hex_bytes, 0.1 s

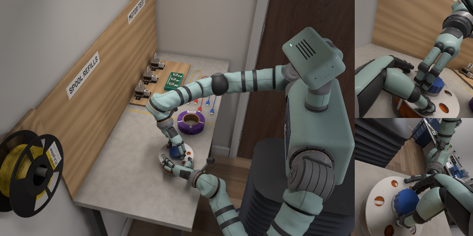R -2 917 788, 0 100 -1, 59 -1 -81, 64, tips 13 1 105, 17 78 105, 4 78 105. L 4 931 756, -14 37 92, 99 9 11, 81, tips 15 7 102, 18 -89 104, 4 -89 105. Base. Camera 1839, 0 68 73, 100 0 0

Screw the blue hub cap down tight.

8027FC80280080080036D8008118008017EF8018007ED80080080080080080080026F800800800800800800800800800800800800
